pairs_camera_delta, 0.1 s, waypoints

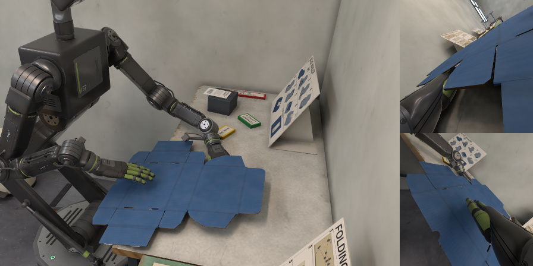R -257 182 1277, 19 82 54, 95 -29 10, 30, tips 56 104 75, 27 144 97, 5 154 102, -17 145 98, -40 123 85. L 68 181 1413, 10 99 10, -27 -7 96, 30, tips 56 -104 75, 27 -143 97, 5 -154 102, -18 -145 97, -39 -120 88. Base. Camera 1614, 4 -85 -52

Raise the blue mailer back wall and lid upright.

R: position x=+23 y=+11 z=+7 rotation rx=+0.0 ry=+0.5 rz=+0.1 grip=-1 thumb thumb_x=-1 thumb_y=+0 thumb_z=+0 index index_x=+0 index_y=-1 index_z=+1 middle middle_x=-1 middle_y=+0 middle_z=+0 ring ring_x=+0 ring_y=+0 ring_z=+0 little little_x=+0 little_y=+0 little_z=-1 | L: position x=+0 y=+0 z=+0 rotation rx=+0.0 ry=-0.1 rz=+0.2 grip=-1 thumb thumb_x=-1 thumb_y=+0 thumb_z=+0 index index_x=+0 index_y=+0 index_z=+0 middle middle_x=+0 middle_y=+0 middle_z=+0 ring ring_x=+0 ring_y=+0 ring_z=+0 little little_x=+0 little_y=-2 little_z=-3 | base forward=+0 left=+0 turn_left=+0.0
